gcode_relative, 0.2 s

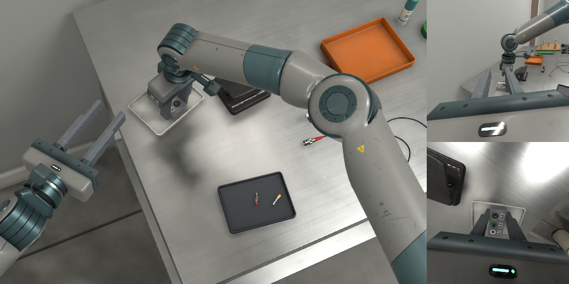R 786 -29 870, 8 5 -100, -43 90 1, 45. L 703 124 1071, 65 -75 -11, -76 -66 0, 40. Camera 193 143 1972, 39 -19 -90, -34 -94 5

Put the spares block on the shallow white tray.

T1 G91 G1 X0.0 Y0.0 Z0.0 A0.0 B0.0 C0.0 S34.8
